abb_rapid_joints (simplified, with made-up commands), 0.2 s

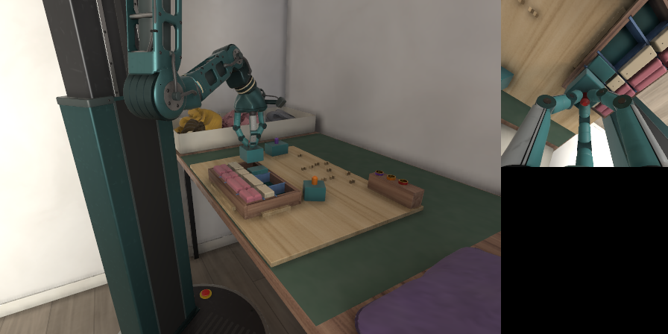R joints -90 -18 128 -16 -72 -157, 108 249 127, 1 0 -100, -39 -92 0, 9, tips 0 -12 152, 12 7 152, -11 6 152. Torso joints 765. Base. Camera 488 -470 374, -44 82 -37, 89 46 -2
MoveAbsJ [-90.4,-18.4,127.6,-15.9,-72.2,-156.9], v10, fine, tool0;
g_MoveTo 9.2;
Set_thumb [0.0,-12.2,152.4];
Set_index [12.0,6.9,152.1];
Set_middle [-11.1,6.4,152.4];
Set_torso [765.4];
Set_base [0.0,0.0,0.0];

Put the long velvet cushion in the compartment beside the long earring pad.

MoveAbsJ [-91.2,-19.2,126.7,-14.8,-70.4,-157.5], v60, fine, tool0;
g_MoveTo 0.0;
Set_thumb [0.0,-1.4,147.3];
Set_index [-1.0,-1.0,144.2];
Set_middle [2.8,-1.6,144.4];
Set_base [-0.1,0.0,0.0];
